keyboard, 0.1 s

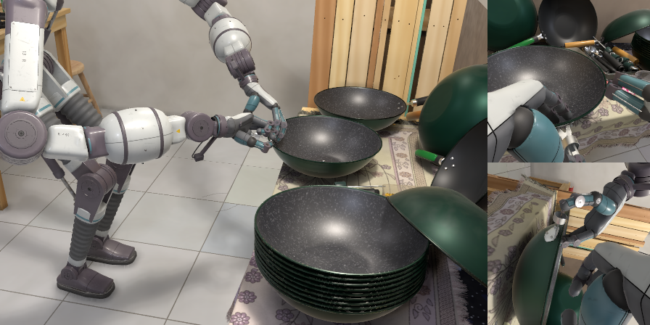R 103 652 1398, 92 34 -18, 24 -16 96, 11, tips 24 35 133, 26 80 135, 8 54 93. L 58 695 1553, -22 81 -54, -97 -10 24, 68, tips 27 -29 153, 34 -114 155, 4 -120 155. Base. Camera 1347, 1 46 89, 100 -2 0

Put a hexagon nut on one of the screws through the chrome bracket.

R> d9 r3 w5 i1 j4 thumb 0 3 0 middle 0 0 2 L> x15 index -3 -1 -1
